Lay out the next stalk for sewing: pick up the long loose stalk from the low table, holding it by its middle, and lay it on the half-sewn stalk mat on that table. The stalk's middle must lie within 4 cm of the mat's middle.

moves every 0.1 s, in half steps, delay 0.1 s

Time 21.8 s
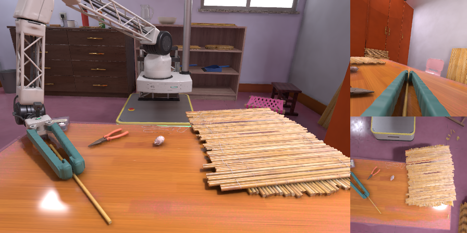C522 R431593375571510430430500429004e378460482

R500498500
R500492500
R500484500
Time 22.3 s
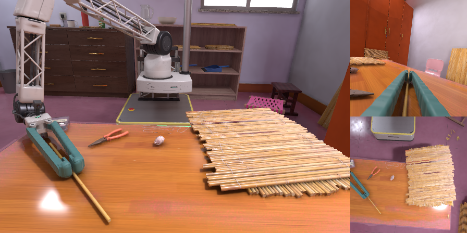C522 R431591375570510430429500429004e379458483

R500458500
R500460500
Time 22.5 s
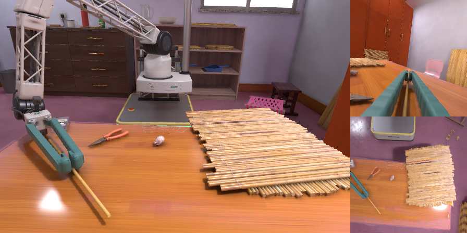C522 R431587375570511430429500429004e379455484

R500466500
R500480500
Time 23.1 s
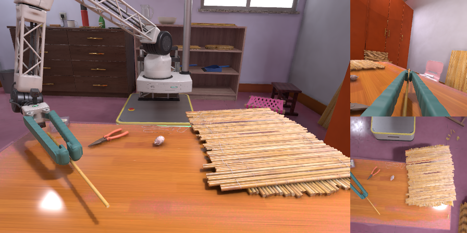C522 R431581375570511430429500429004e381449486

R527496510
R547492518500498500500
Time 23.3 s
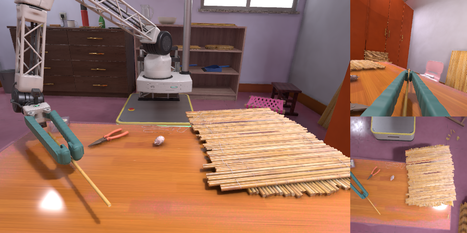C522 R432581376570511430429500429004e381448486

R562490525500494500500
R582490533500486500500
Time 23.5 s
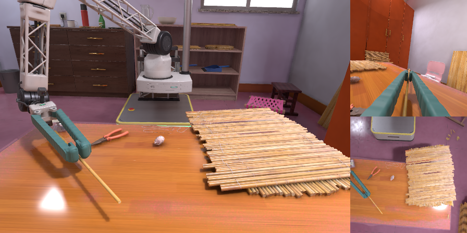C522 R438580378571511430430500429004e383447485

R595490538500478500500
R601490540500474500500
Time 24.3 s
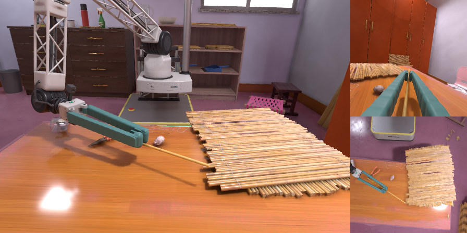C522 R480576395590511457457500410004e401443478

R601494540500474500500
R601498540500472498500
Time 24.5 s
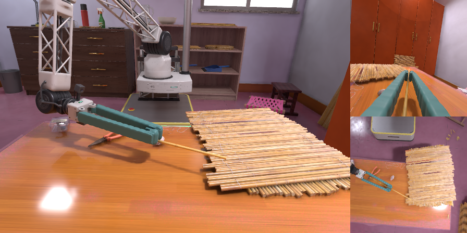C522 R491576399593511465465500406004e407442475

R601498540500472498500
R603500543500474500500
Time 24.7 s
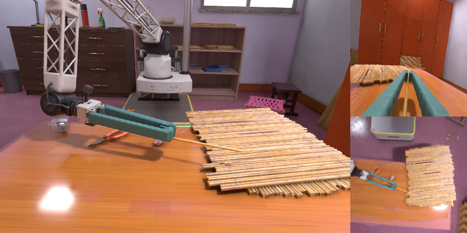C522 R501576403596511474474500403004e413443473

R601498542498476500500
R601500542500474498500
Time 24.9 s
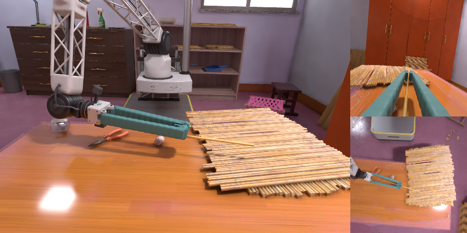C522 R512575408598511483483500401004e421443470

R601502540500474498500
R601504540500474500500
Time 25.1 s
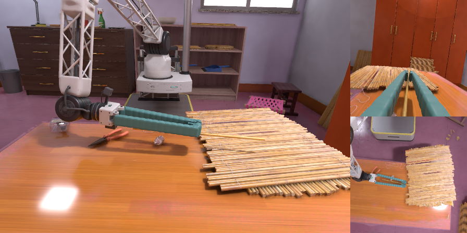C522 R526576413599510495495500400004e432445466

R601504542500476500500
R601506542500476500500
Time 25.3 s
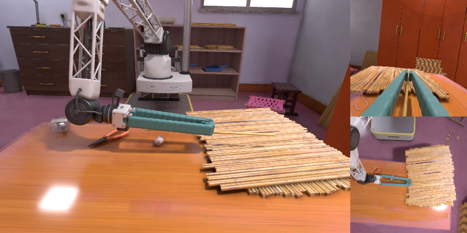C522 R534576417599511502502500400004e436446464

R601510542500476498500
R599512540500476498500
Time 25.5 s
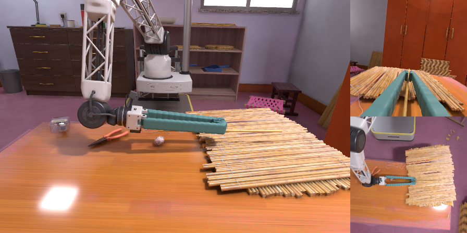C522 R547577422599511513513500401004e450448461

R599514540500478500500
R595516538500484500500
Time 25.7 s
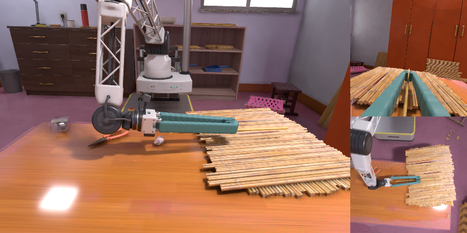C522 R555578426597510520520500402004e454450460

R587522535500490500500
R572524530
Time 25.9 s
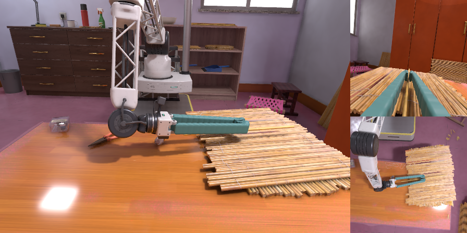C522 R566580430596511525526500403004e464452458

R558522525
R541520515
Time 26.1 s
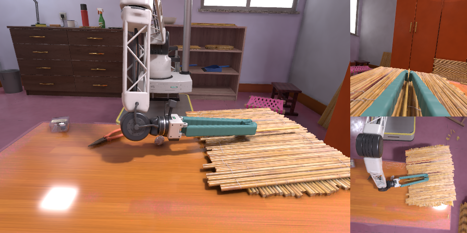C522 R573583433596511527527500404004e470454457

R527518510
R512514505500500500500
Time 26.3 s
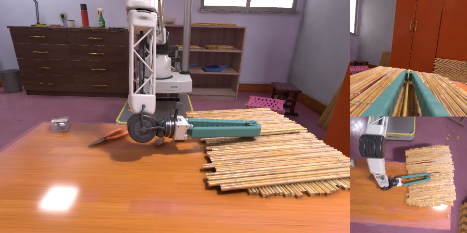C522 R577585434596510526526500404004e474455457

R504510502
hold
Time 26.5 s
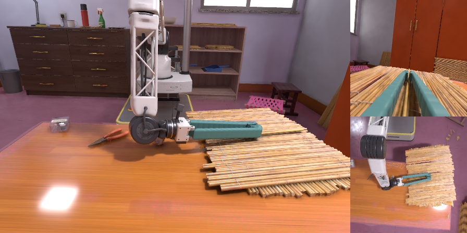C522 R578586435596510526526500404004e475456456

hold
R500500498
hold
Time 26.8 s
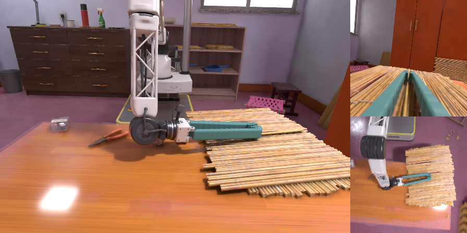C522 R578587435596510526526500404004e475457456

R500500500
R500500500500500500540
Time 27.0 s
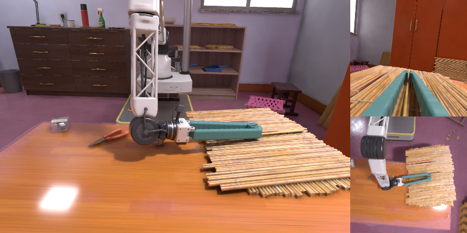C522 R578587435596510526526500404004e475457456

R500500500500500500540
R500502500500500500540
R500500500500500500540
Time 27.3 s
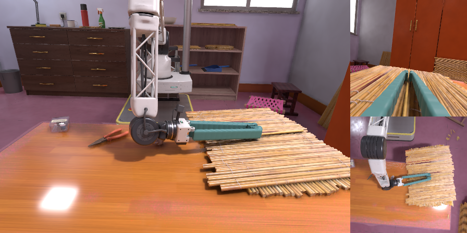C522 R578587434596510526526500404004e475457456

R500500500500500500540
R500500500500500500540
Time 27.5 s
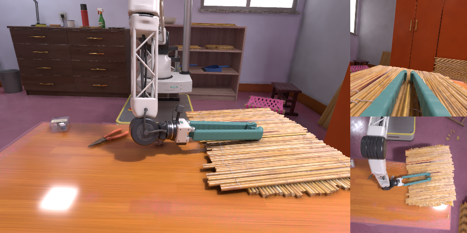C522 R578587434596510526526500404019e475457456

R500494500500500500540
R498484500498500504540
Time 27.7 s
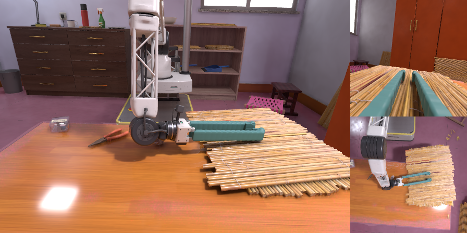C522 R578587434596510526526500404037e475457456

R496472500497500510538
R494460500495500516500
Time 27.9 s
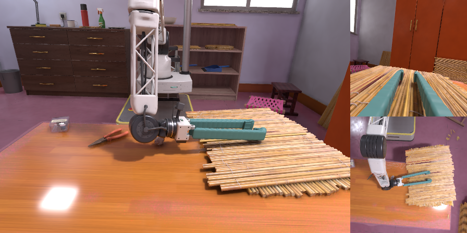C522 R578584434596513526526500403060e475452458

R492450499494500524500
R486444497492500527500
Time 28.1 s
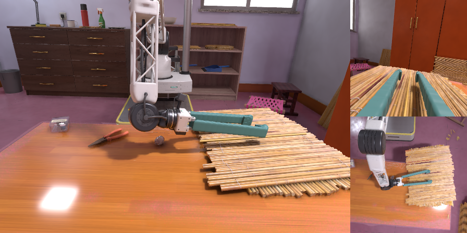C522 R577581434595518525526500403073e475447460

R482444495492500529500
R482450497494498530500
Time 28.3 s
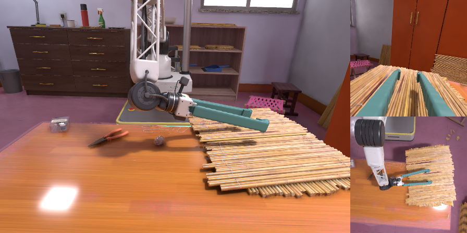C522 R575575434593529524526499403080e475434467

R484454497494498524500
R486464497495500516500
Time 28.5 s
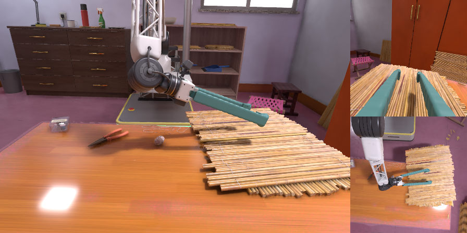C522 R574569433589538524526500403080e476422475

R488476497497500508500
hold
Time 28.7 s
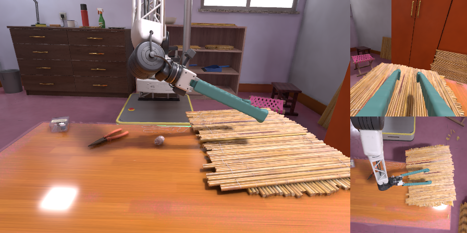C522 R572566433587543523526499403080e476415480

R498498500
hold
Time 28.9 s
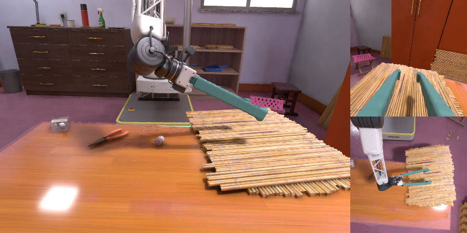C522 R572565433587544523526499403080e476413482

hold
hold
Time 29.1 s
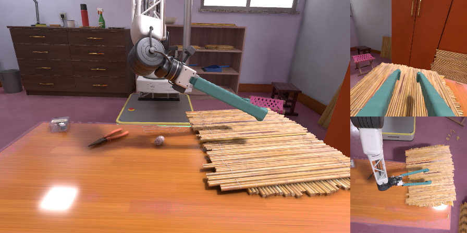C522 R572565433587543523526500403080e476413481

hold
hold
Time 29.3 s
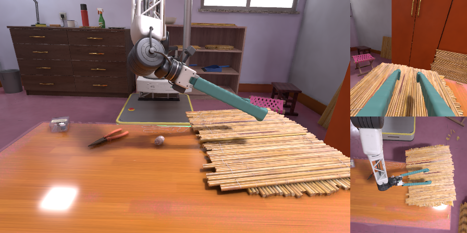C522 R572565433587543523526500403080e476413481

hold
hold
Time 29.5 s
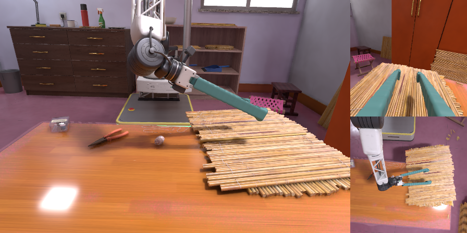C522 R572565433587543523526500403080e476413481

hold
hold
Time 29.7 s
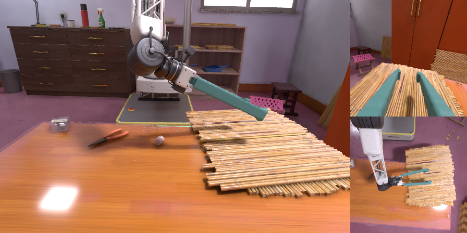C522 R572565433587543523526500403080e476413481

hold
hold
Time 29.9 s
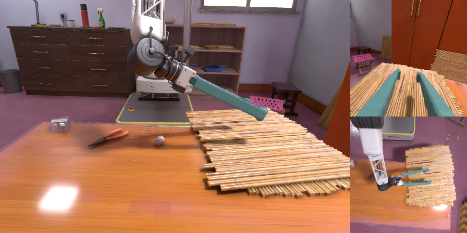C522 R572565433587543523526500403080e476413481

hold
hold
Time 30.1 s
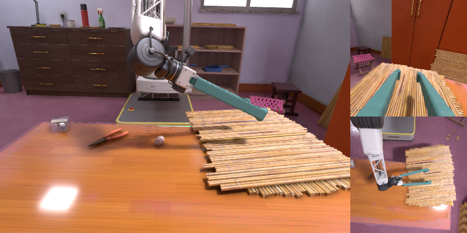C522 R572565433587543523526500403080e476413481

hold
hold
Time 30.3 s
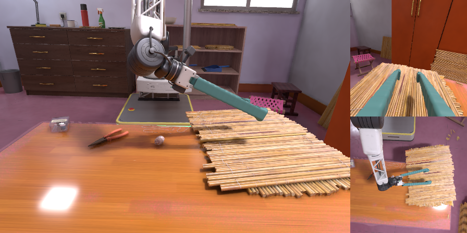C522 R572565433587543523526500403080e476413481

hold
hold
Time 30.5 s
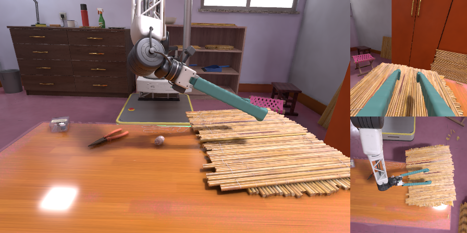C522 R572565433587543523526500403080e476413481

hold
hold
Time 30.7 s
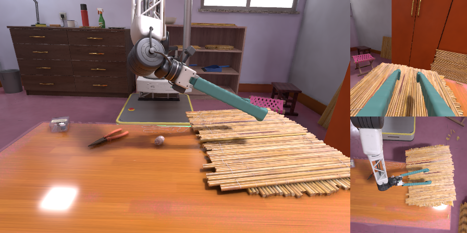C522 R572565433587543523526500403080e476413481

hold
hold
